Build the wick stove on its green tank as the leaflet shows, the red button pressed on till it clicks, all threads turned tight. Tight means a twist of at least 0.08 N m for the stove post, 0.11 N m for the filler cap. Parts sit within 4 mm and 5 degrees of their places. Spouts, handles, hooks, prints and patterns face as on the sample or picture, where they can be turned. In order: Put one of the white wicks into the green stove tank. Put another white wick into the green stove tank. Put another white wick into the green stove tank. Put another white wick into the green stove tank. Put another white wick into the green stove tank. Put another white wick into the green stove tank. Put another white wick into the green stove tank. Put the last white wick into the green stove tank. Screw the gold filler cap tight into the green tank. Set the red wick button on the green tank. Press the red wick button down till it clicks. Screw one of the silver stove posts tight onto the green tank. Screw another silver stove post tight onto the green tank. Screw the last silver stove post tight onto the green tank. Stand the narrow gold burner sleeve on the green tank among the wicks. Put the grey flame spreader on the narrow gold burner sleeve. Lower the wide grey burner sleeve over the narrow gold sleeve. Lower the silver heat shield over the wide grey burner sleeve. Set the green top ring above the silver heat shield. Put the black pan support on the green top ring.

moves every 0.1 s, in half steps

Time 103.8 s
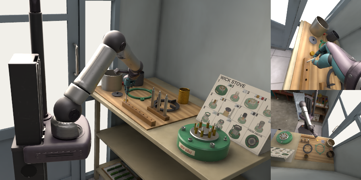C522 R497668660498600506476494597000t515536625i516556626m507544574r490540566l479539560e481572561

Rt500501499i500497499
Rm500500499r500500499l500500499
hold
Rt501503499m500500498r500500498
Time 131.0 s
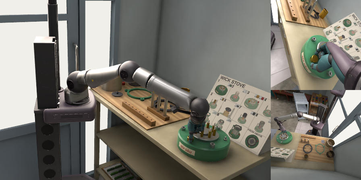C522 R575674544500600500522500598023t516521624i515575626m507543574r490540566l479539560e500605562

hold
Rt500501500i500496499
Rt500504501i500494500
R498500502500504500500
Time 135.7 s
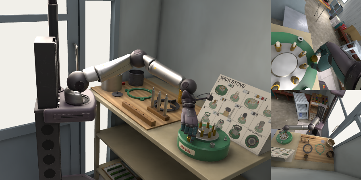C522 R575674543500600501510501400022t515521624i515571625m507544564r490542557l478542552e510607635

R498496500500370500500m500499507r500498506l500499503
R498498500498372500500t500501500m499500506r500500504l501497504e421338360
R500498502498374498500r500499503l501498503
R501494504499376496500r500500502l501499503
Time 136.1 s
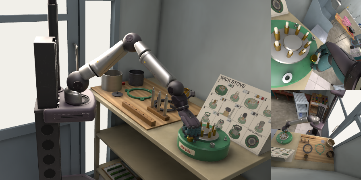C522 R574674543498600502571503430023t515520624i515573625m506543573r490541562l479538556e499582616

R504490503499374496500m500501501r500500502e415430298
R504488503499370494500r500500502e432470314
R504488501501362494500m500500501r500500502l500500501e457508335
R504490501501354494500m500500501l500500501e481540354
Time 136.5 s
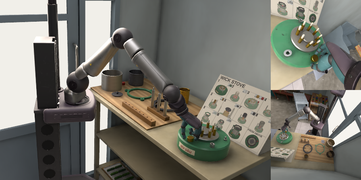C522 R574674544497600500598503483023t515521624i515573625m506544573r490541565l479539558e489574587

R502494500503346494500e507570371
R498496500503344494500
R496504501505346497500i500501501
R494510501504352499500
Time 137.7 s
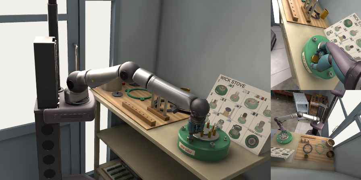C522 R575674544500600500521500598022t515521624i515573625m506544574r490541566l479539559e500606562

R498500502500504500500t500505500
R498500502500506498500t500504500i500495500
R498500502500510498500t500504500i500495500
R498500502500516500500t500499500i500495500
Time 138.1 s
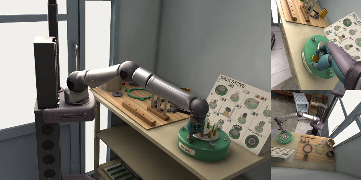C522 R575674544500600500524500597015t515526625i516568626m506544574r490541566l479539559e499605562

R498500502500524500500t500501500i500499500
R500500502500550500500t501510498i501492498m500500499r500500499l500501499
R500500500500584500500t502519495i502485495m500500497r500500497l501501498e458408528
R498500500500612500500t503523493i503480493l501501497
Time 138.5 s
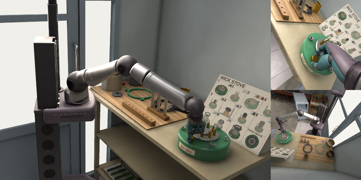C522 R575675544500600500545500589013t515526624i516565625m506544573r490541564l479539558e496597563

R498500500500630500500m500500497r500500497
R498500500498636500500t502523493i502480493m500500497r500500497l500500498
R496500499498638500500m500500497l500500498
R496500499498638500500m500500497r500500497l500500498e483426611
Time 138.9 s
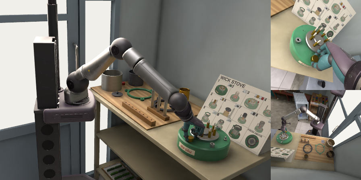C522 R575675544499600501593501537013t515527624i515565625m506544569r490541561l479540555e488580574

R496500499498636500500t503523493m500500497l500501498
R494500499498632500500m500500497r500501497l500501498
R494502499498628500500
R494502497498624500500t503521493m500500497r500501498l500501498e572548706
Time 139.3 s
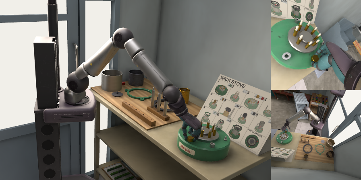C522 R575675544499600502594502466012t515528624i515566625m506544566r490541558l479541553e491574595

R496502497496620499500
R496500497496620501500t501520493m500501498r499501498
R498498500496626501500
R498498500496632501500t498521493m500501499r499501499
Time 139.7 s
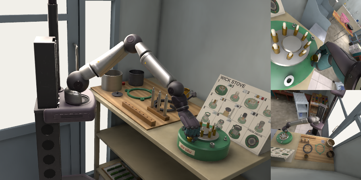C522 R574675543500600503553502415012t518528624i515566625m506545563r490542556l478542551e504590626

R498498500495636503500
R496498501495628503500
R496498499495592503500e540602492
hold
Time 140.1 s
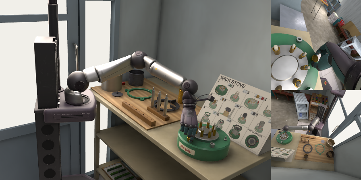C522 R575675543502600501494501400013t515527624i515565625m506545563r490543556l478542551e513613634

R494500499497522504500
hold
hold
hold
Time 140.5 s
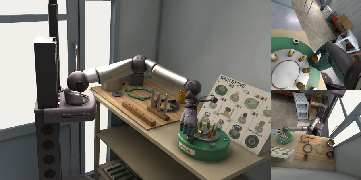C522 R575675543501600500479500402013t515527624i515565625m506545563r490543556l478542551e514616633

R498500500500500500500
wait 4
R498502500500500500500
hold
hold
hold
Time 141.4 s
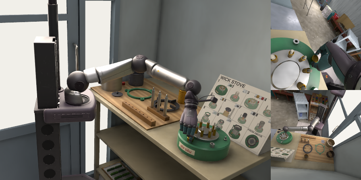C522 R575675543503600500478500402013t515527624i515565625m506545563r490543556l478542551e514616634

R496500499501494504500t500515496i502487496
R494498499501490504500t500503499i500497499
R494496499501480504500t500498500i500501500
R496496499500466502500t500497500i500504500
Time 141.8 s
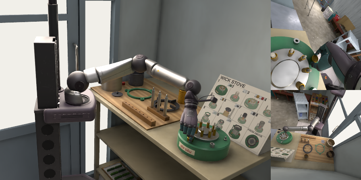C522 R575675543501600500482501402016t516525624i515566625m506545563r490543556l478542551e513615634

R498494500500432502500t499495500i500506500m500500501r500500501l500500501
R500492500500396500500i500506500m500499505r500500503
R498492500500376500500m500499506r500499503l501498505
R496496501500370500500t500499500m500500506r500498507l500499503
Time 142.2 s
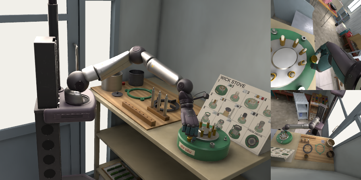C522 R575673543500600502528502404023t515520624i515572625m506544567r490542558l478541553e508601633

R498500502498372498500m500500506r500499504l501497504e423338363
R500500502498376498500t500501500m500500505r500500504l501498503
R502496502499376496500m500500502r500500502l501499503
R504492503499374496500m500500502r500500502
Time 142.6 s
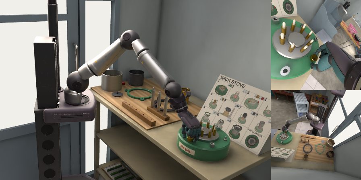C522 R574674543498600502577502436023t515520624i515573625m506544573r490541563l479538557e496578610

R504488503499368494500r500500502
R504486503499362494500l500500501
R504488501501354494500r500499501e483538358
R502492500503348494500e512570376
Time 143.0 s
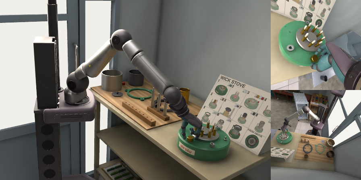C522 R575673544498600499599502512022t515521624i515573625m506544574r490541566l478539559e488576582

R498498500503344496500
R496504501504346499500
R494510501502350498500i500502501
R492514498502370500500
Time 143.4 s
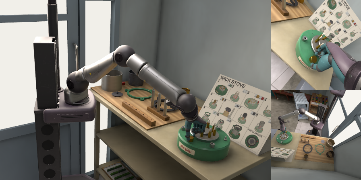C522 R575673544500600499565501576021t515521624i515571625m506544574r490540566l478538559e494592567

R490512498502410500500i500503501
hold
hold
Ri500499500
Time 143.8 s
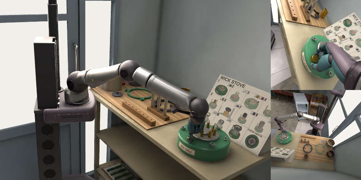C522 R575674544501600500522500598023t515521624i515574626m506544574r490540566l478538559e500605563

hold
Rt500503500i500496500
Rt500505500i500494500
R498500502500504500500t500505500i500494500
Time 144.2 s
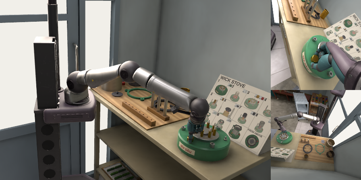C522 R575674544500600500521500598019t515523624i515570626m506544574r490540566l478538559e500605563

R498500502500506500500t500504500i500493500
R498500502500510500500t500504500i500493500
R498500502500516500500t500505499i500493498
R498500502500524500500t501513496i502486495m500500497r500501498l501501498
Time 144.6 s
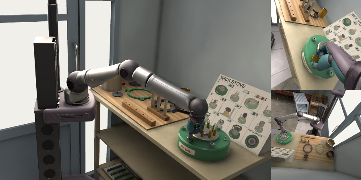C522 R575674544500600500525500597015t515526625i515566626m506544574r490540566l478538559e499604563

R500500500500550500500t502521493i503479492r500500497
R500500500500584500500t503521493m500500497l501501497e461410531
R500498500500614500500t502522494i503479493m500500497r500500497
R498500500500630500500t502521494m500500497r500500497l501500498
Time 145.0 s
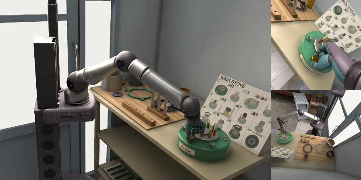C522 R575675544500600500552500585013t516527624i515565625m507544571r490540563l479540556e494592566

R498500500500636500500m500500497l500500498
R496500497498636500500t501522493m500500497r500500497l500500498
R496500497498636500500
R494500497498636500500m500500497r500501497l500501498e504450629
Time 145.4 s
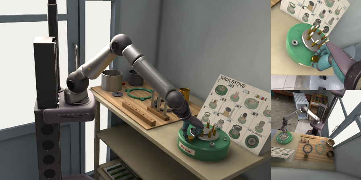C522 R575675544499600501598501520013t515527624i515565625m507544567r490540559l479540554e488578579

R494502497498634500500
R494502497498628500500m500500497r500501498l500501498
R494502497496624499500
R495502495496620501500
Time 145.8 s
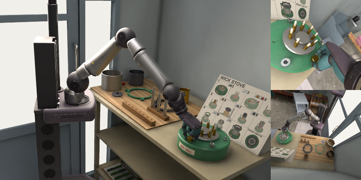C522 R575675544499600502591501458012t515527624i515565625m507544564r490541557l478541552e494576604

R495500495496620501500t502520494m500501499r500501499l500501499
R496500497496626501500
R496498497495632503500e574684631
R496498499495636503500
